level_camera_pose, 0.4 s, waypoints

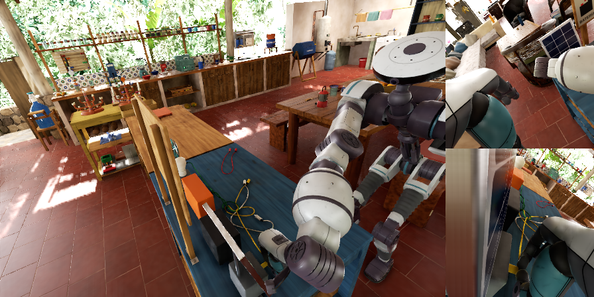R 74 637 396, -6 99 14, -30 -15 94, 0, tips 23 47 134, 27 66 136, 9 55 79. L 419 294 275, 0 100 0, 88 0 48, 119, tips 21 14 152, 30 -130 154, 6 -130 154. Base. Camera 676, -5 48 87, 99 11 0
R519659349494599514470485594000t500500500i500500500m500500500 L605574319500600500588500548119t500500500i500500500m500500500 B500500500

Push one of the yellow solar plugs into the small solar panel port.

R518659349494599514471485594000t503509495i502490494
